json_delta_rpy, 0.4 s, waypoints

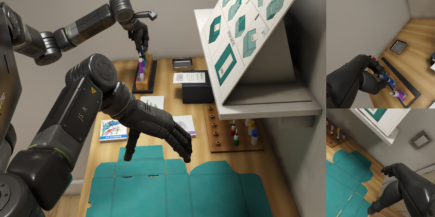R 407 -199 262, 0 0 -100, 100 0 0, 96, tips 15 -12 123, 21 106 124, 4 106 125, -13 107 122, -28 104 102. L 406 566 149, 0 -1 -100, -40 -92 0, 10, tips 16 -34 124, 24 -59 125, 6 -59 125, -10 -42 59, -21 -41 54. Base. Camera 384 -882 807, 5 84 -54, 99 -9 -5

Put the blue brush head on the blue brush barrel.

{"right": {"position": {"x": -0.1, "y": 0.0, "z": 0.0}, "rotation": {"roll": 0.1, "pitch": 0.1, "yaw": 0.0}}, "left": {"position": {"x": 0.8, "y": 1.3, "z": -4.2}, "rotation": {"roll": 0.4, "pitch": -0.2, "yaw": 0.0}, "grip": 0.00, "thumb": {"thumb_x": 1.2, "thumb_y": -5.0, "thumb_z": -0.7}, "index": {"index_x": -0.9, "index_y": 2.1, "index_z": -0.9}, "middle": {"middle_x": -0.1, "middle_y": 2.1, "middle_z": -0.9}, "ring": {"ring_x": -0.2, "ring_y": 0.7, "ring_z": 0.3}, "little": {"little_x": 0.5, "little_y": 0.4, "little_z": 0.3}}, "base": {"forward": -0.1, "left": -0.1, "turn_left": 0.0}}
